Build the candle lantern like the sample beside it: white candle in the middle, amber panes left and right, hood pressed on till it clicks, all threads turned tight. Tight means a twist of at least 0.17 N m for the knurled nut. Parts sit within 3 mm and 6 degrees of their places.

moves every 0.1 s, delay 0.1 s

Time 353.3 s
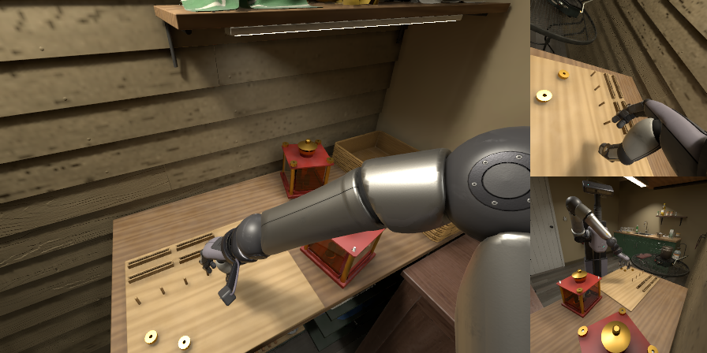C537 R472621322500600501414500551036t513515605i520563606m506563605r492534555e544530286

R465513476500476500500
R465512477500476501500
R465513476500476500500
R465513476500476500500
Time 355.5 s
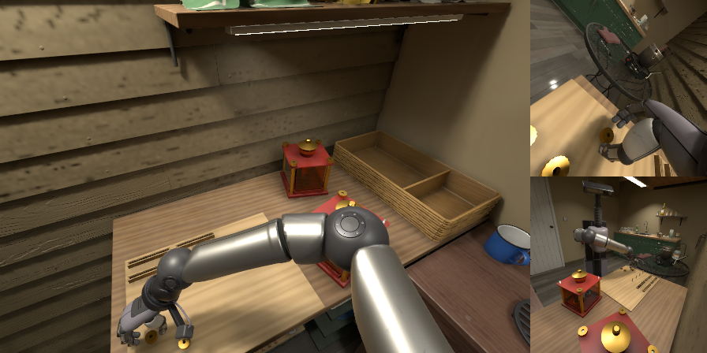C537 R439639300500600500404500473036t513515605i520563606m506563605r492534555e530569304

R499508499t500506500i500494500m500495500
R500505499i500494500
R500503499t500505500i500494500m500495500
Rt500504500i500494500m500495500
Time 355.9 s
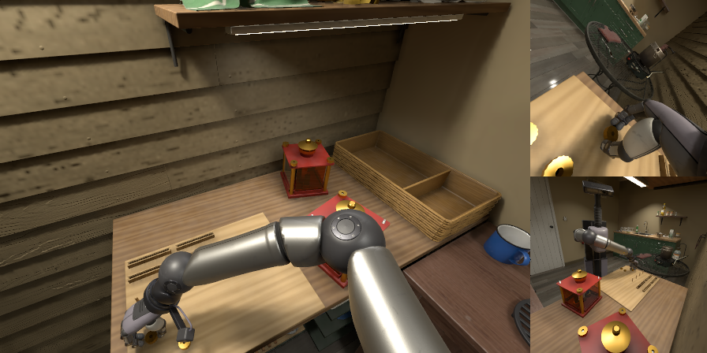C537 R439642300500600500404500473025t513520605i520557606m506559605r492534555e529570304

R500501500t500504500i500494500m500495500
Rt500499500i500494500m500495500
Ri500499499m500497500
Rt500507498i499496498m499498499
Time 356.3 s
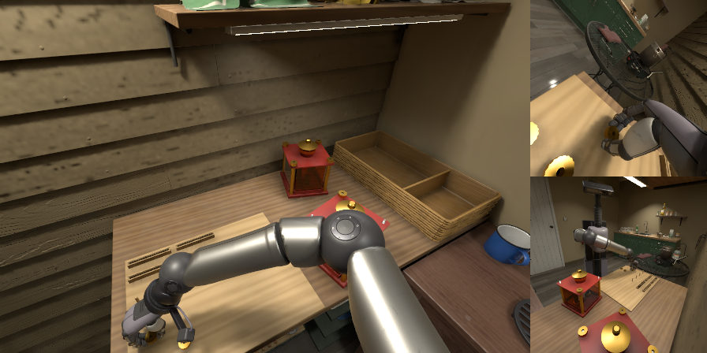C537 R439642300500600500404500473019t513521605i520552606m506553605r492534555e529570304

Rt501516496i499494498m499497498r500500498
Rt501518495i499493498m500496498
Rt501515496m500495498r500500497
R500498499i499492497m500493497
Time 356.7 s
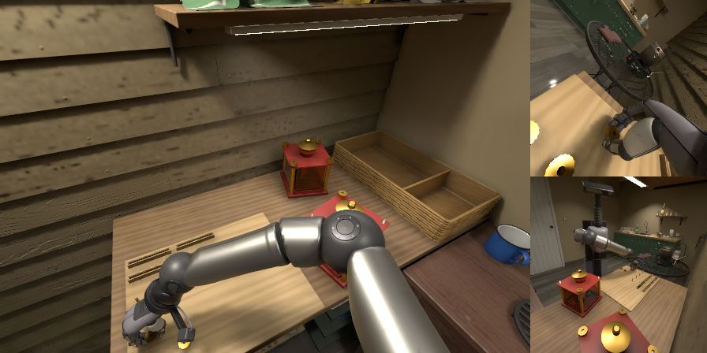C537 R439642300500600500404500473016t513524604i520552605m505554605r492534553e529570304

R500493499t501511497i499493498m500494498r500500498
R503486501r500500498
R512478507r500500498
R525473515r500500498
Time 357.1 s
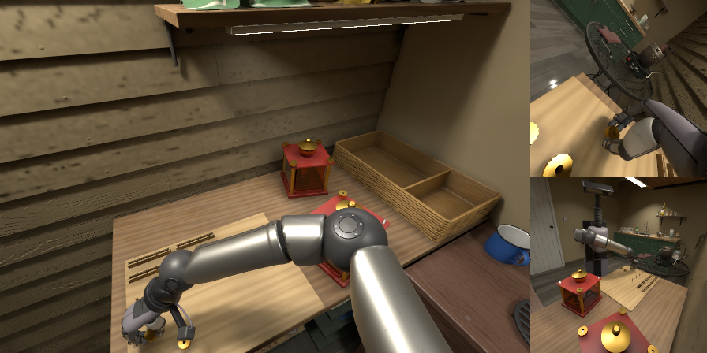C537 R440638300500600500404500473016t513524604i520552605m506554605r492534550e531568304

R538471524e542495501
R548473530500499500500r500501498
R553475533
R555477534500498500500t501512497
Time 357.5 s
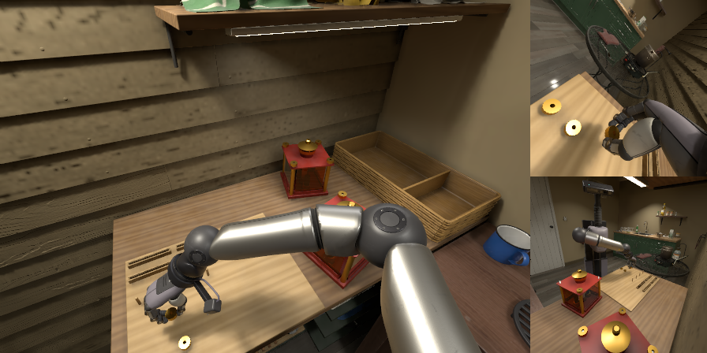C537 R454630309500600500404500472016t513524604i520552605m506554605r492535548e546568304

R555476534t502514496i498492497m499493497r500501499
R555476533t502516495e542501489
R555476534500499499500t502517495i498491497m499492497r500501499e540502487
R554477534
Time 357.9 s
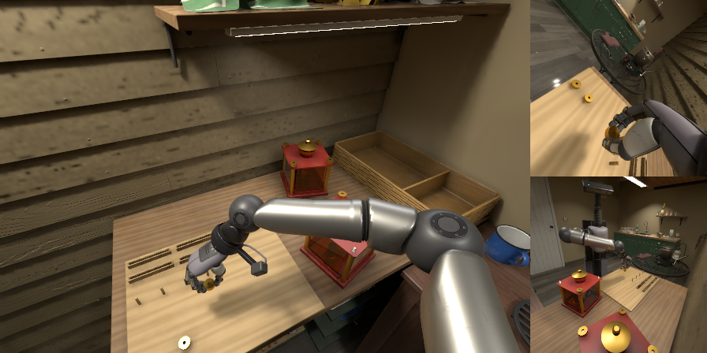C537 R473622321499600500404499471016t513524604i520551605m505553605r492536547e561567300

R554477534500499499500m500493497
R554476533
R554476533500499500500
R554476534500499500500
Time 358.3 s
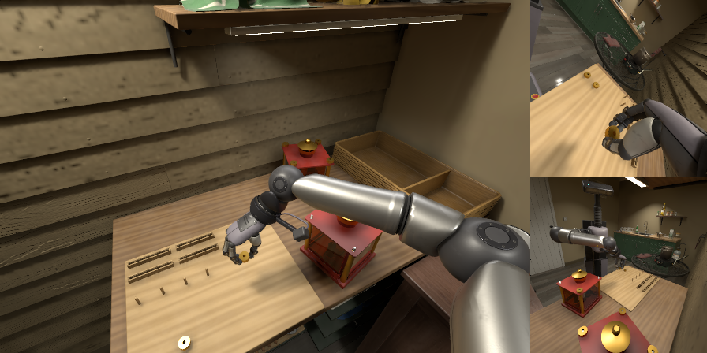C537 R492614332500600500405500470016t513524604i519552605m505553605r492536547e570567296

R554476534e512499493
R554476534500499499500e507499496
R554476533500499499500e503499498
R553478533
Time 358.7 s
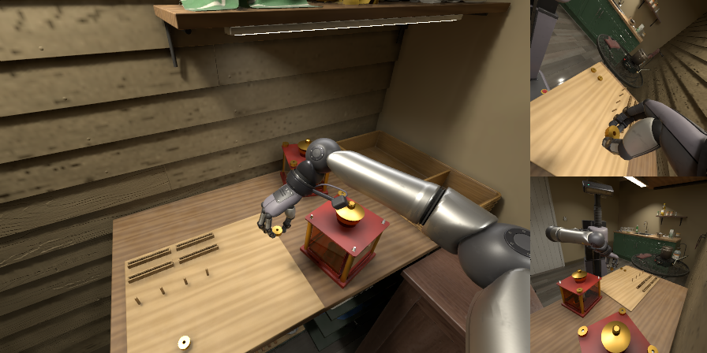C537 R510606344499600500405499469016t513524604i519552605m505553605r492536547e574566294

R550485531500499499500t500516495i499491497
R544492527
R531501519500499500500
R517507511
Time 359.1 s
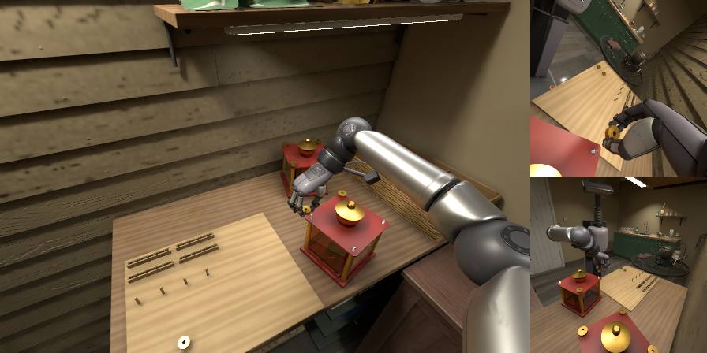C537 R525602353500600500405499468016t513524604i520551605m505553605r492536547e572566294

R506508504t500511497i499494498m500495498
R501505501
R499503499
R499502499
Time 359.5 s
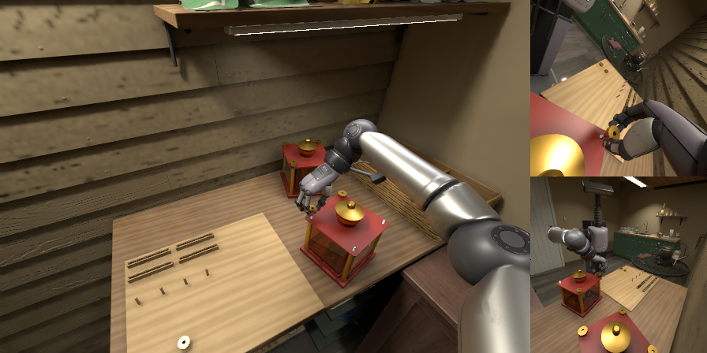C537 R528605355499600500405499468016t512524604i520551605m505554605r492536547e571567295

hold
hold
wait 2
R499500498500500499500
R500501498
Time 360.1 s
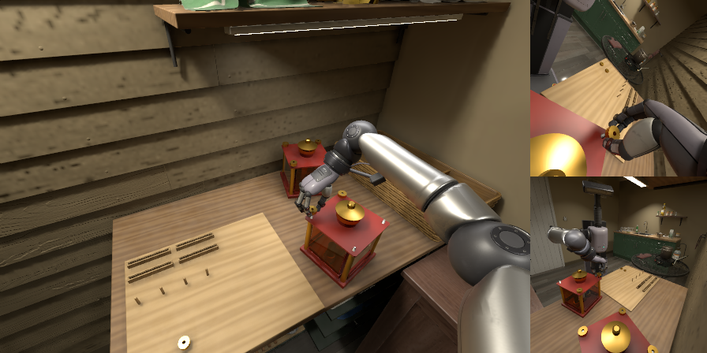C537 R528605355499600500405499468016t512524604i520551605m505554605r492536547e571567295

R500502498
R499502498
R499503499
R499504499t502512497
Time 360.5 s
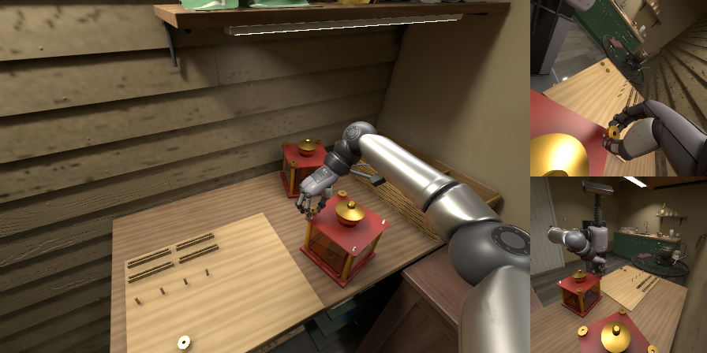C537 R528606354500600500405500468016t512524604i520551605m505554605r492536547e572567295

R499505499
R499506499
hold
R499502499
